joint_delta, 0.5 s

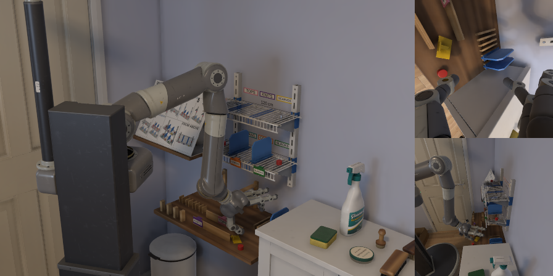R joints 40 69 -7 121 11 -65 34, 442 -389 133, 53 -47 -70, 42 -58 70, 97, tips 0 -67 176, 30 122 159, 0 54 178, -30 125 157. Torso joints 929. Base. Camera -1366 -697 1131, 91 25 -34, 26 -97 0

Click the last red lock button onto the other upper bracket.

R463481474490445624457461t500517499i500503497m500476482 B500500500
